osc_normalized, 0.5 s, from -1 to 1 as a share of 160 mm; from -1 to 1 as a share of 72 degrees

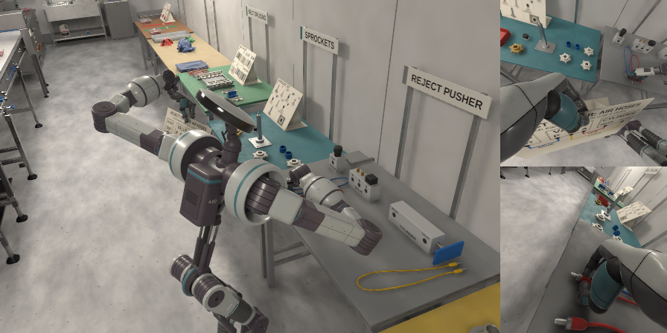R 519 92 -2, -1 0 -100, 48 88 -1, 1, tips 24 41 133, 27 68 134, 9 56 79. L 321 643 362, -42 -57 -71, -86 0 50, 0, tips 20 -48 153, 27 -64 154, 6 -66 154. Base. Camera -732 -1092 1240, 55 66 -51, 74 -67 -6

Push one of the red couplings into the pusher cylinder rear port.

[0.000, 0.000, 0.000, 0.000, 0.000, 0.000, 0.99, 0.000, 0.000, 0.000, 0.000, 0.000, 0.000, 0.000, 0.000, 0.000, 0.000, 0.000, 0.000, 0.000, 0.000, 0.000, 1.00, 0.000, 0.000, 0.000, 0.000, 0.000, 0.000, 0.000, 0.000, 0.000, 0.000, 0.000, 0.000]
